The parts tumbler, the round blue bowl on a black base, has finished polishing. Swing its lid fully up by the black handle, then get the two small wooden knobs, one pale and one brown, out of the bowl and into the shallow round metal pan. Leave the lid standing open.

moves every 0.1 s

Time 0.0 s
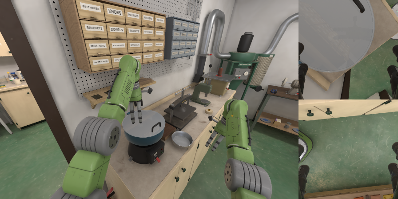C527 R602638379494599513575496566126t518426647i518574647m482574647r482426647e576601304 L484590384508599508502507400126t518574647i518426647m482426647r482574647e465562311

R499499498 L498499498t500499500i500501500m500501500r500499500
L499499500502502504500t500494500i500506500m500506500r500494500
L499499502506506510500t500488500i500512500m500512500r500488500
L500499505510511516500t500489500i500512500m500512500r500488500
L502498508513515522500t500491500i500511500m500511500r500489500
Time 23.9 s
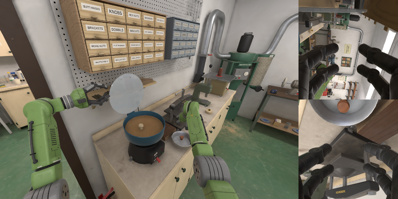C527 R563635422508583556401501513046t518469646i518531646m482531646r482468646e554605312 L443561388573500569493401508028t518522646i518478647m482478646r482522647e424611292

R482448489500493501500
R477449487500493501500
R472453485499493500500
R467458483499493500500
R462463482499492500500
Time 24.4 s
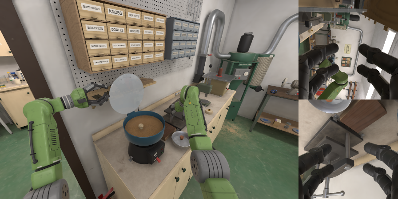C527 R549611415500583556400500500046t518469646i518531646m482531646r482468646e550596311 L443561388573500569493401508028t518522646i518478647m482478646r482522647e424611292

R458470481499492500500
R455475480500493500500
R452483479500493500500
R450489479499492501500
R449495479499492501500
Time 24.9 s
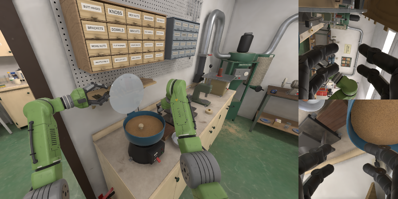C527 R524601405492583556401500486046t518469646i518531646m482531646r482468646e540594308 L443561388573500569493401508028t518522646i518478647m482478646r482522647e424611292

R449500480500493500500
R450506481500493500500
R451510481499493500500
R451516483499494500500
R454520486
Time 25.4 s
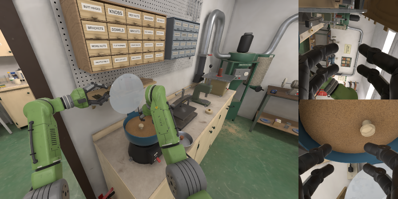C527 R499606396487583554403501476046t518469646i518531646m482531646r482468646e529598303 L443561388573500569493401508028t518522646i518478647m482478646r482522647e425611292

R466521492500499501500
R479518498
R491511500
hold
hold
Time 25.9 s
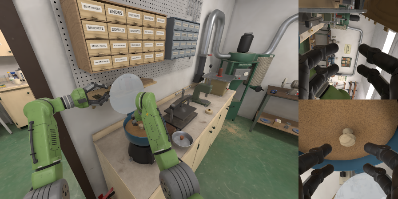C527 R488613395486583554403500475046t518469646i518531646m482531646r482468646e524602301 L443561388573500569493401508028t518522646i518478647m482478646r482522647e425611292

hold
hold
hold
R501500500
hold
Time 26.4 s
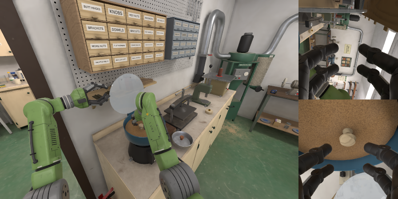C527 R488613395486583554403500475046t518469646i518531646m482531646r482468646e524602301 L443561388572500569493401508028t518522646i518478647m482478646r482522647e425611292

hold
R502499499
hold
hold
R500506503t500502500i500497500m500497500r500503500
R498513509t500505500i500492499m500492499r500508499
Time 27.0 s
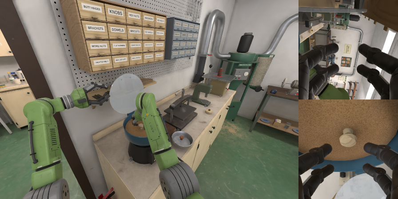C527 R488615397486583554403500475044t518470646i518530646m482530646r482469646e524602302 L443561388573500569493401508028t518522646i518478647m482478646r482522647e425611292

R498518512500499500500t500501500i500498500m500498500r500502500
R498518512501499500500i500502500m500502500r500499500
R499514508i500504501
R500507504t500502500i500498500m500497500r500502500
R501503500t500509500i500491500m500490500r500509500
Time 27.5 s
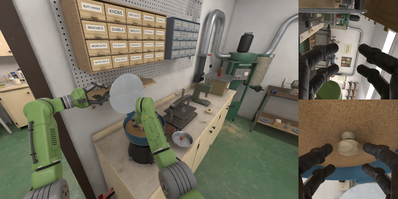C527 R487623402486583554403500474041t518471646i518528646m482528646r482472646e523604303 L443561388573500569493401508028t518522646i518478647m482478646r482522647e425611292

R501501499t500511500i500488500m500489500r500511500
Ri500493500m500493500r500507500
Rt500503499i500495499m500496499r500504499
Rt500505497i500490496m500493497r500507497
Rt500508497i500486495m500490496r500510496
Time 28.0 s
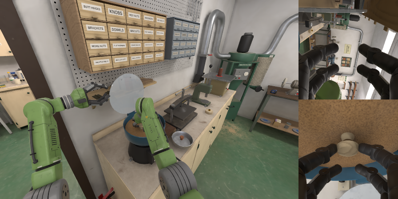C527 R486623402486583554403500474028t518478646i518522646m482518645r482482645e523605304 L443561388573500569493401508028t518522646i518478647m482478646r482522647e425611292

Ri500488496
R501498498t500510497i500488496m500494498r500506498
R501495498
R501490498i500487496m500498500r500502500
R501480499
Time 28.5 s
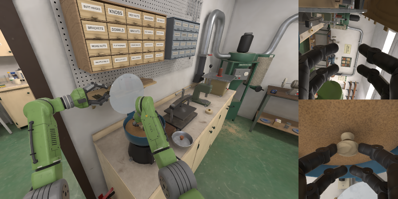C527 R486620402486583554403500474026t518479646i518521646m482509642r482491642e523604304 L443561388573500569493401508028t518522646i518478647m482478646r482522647e425611292

R501471499
R502466499
R502470498
R502481498
hold
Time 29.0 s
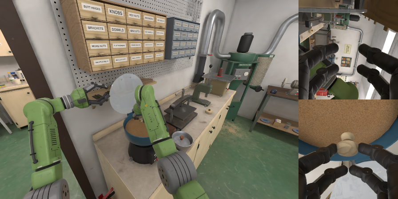C527 R487607402486583554403500474026t518479646i518521646m482508642r482491642e522595306 L443561388572500569493401508028t518522646i518478647m482478646r482522647e425611292

hold
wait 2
R510495500
R521490501499501500500
R536488503499502500500
R547488505500503500500
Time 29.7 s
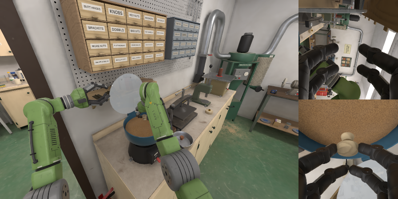C527 R492605403486583554403500475026t518479646i518521646m482508642r482491642e526593307 L443561388573500569493401508028t518522646i518478647m482478646r482522647e425611292

R554490506500505500500
R555492506500507500500
R554496505500507500500
R553499505500508500500e523499502 Le500500501
R553503506500508500500e523501502
